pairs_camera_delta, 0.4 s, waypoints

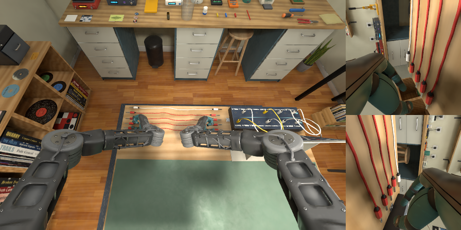R 230 67 820, 83 25 49, 3 -91 42, 11, tips 15 29 124, 15 66 126, 7 43 74, -10 40 66. L -231 55 827, -84 20 51, -4 90 -42, 11, tips 15 -28 124, 15 -66 126, 7 -43 74, -10 -40 66. Base. Head 0 65. Camera 837, 0 -42 -91

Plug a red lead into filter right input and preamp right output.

R: position x=+22 y=+15 z=+26 rotation rx=+0.0 ry=+0.7 rz=-0.9 grip=+1 thumb thumb_x=+0 thumb_y=+0 thumb_z=+0 index index_x=+0 index_y=+0 index_z=+0 middle middle_x=+0 middle_y=+0 middle_z=-1 ring ring_x=+0 ring_y=+0 ring_z=+0 | L: position x=-21 y=+14 z=+26 rotation rx=+0.1 ry=-1.4 rz=-1.3 grip=-1 thumb thumb_x=+0 thumb_y=+1 thumb_z=+0 index index_x=+0 index_y=+0 index_z=+0 middle middle_x=+0 middle_y=+0 middle_z=+0 ring ring_x=+0 ring_y=+0 ring_z=+0 | base forward=+0 left=+0 turn_left=+0.0 | head pan=+0.1 tilt=+0.0
